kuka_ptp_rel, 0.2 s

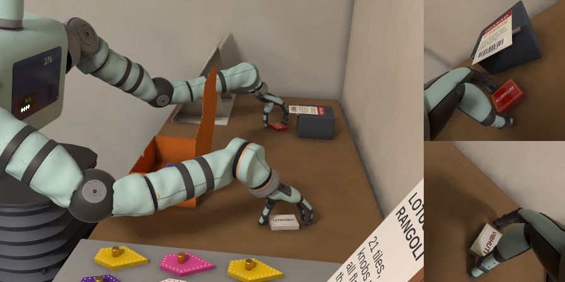R joints 64 11 -32 60 50 -68 46, 657 20 13, -3 21 -98, 96 29 4, 81, tips 12 -9 104, 18 85 106, 4 87 106. L joints 41 41 29 55 39 -73 27, 589 621 16, 9 -4 -99, -81 -59 -5, 54, tips 13 -6 105, 18 -73 105, 3 -72 105. Torso joints 195. Base. Camera 677 -875 556, -18 91 -38, 98 21 2

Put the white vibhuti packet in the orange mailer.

R: PTP_REL {A1 0.03, A2 -0.03, A3 0.00, A4 -0.08, A5 -0.01, A6 0.03, A7 -0.03}
R: GRIP(80.0)
L: PTP_REL {A1 0.17, A2 -0.04, A3 -0.19, A4 -0.51, A5 -0.21, A6 0.50, A7 -0.14}
L: GRIP(54.5)
